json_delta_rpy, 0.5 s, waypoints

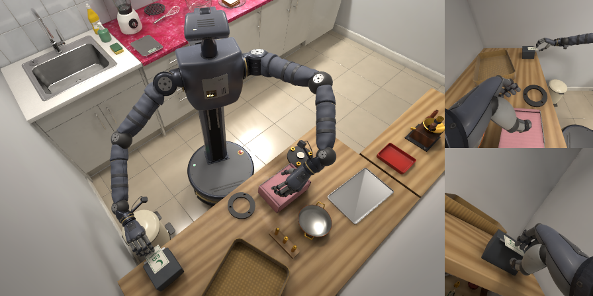R 682 -460 79, 69 27 -67, 62 25 74, 28, tips 15 25 125, 21 68 126, 4 68 126, -12 69 122, -27 71 109. L 606 136 197, -43 -38 -82, -67 75 0, 70, tips 15 -4 124, 21 -89 126, 4 -89 125, -13 -90 122, -28 -91 109. Base. Camera 1057 -191 1220, -56 12 -82, 28 96 -5

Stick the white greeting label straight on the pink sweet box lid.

{"right": {"position": {"x": 18.1, "y": 7.1, "z": -0.7}, "rotation": {"roll": 0.0, "pitch": 0.0, "yaw": -0.1}, "grip": 0.29, "thumb": {"thumb_x": 0.0, "thumb_y": -0.4, "thumb_z": 0.2}, "little": {"little_x": 0.0, "little_y": -0.2, "little_z": 0.0}}, "left": {"position": {"x": 0.0, "y": 0.1, "z": 0.1}, "thumb": {"thumb_x": -0.2, "thumb_y": 0.2, "thumb_z": -0.2}, "index": {"index_x": 0.0, "index_y": 0.1, "index_z": 0.0}, "middle": {"middle_x": 0.0, "middle_y": -0.2, "middle_z": 0.0}, "little": {"little_x": 0.0, "little_y": -0.4, "little_z": -0.1}}}
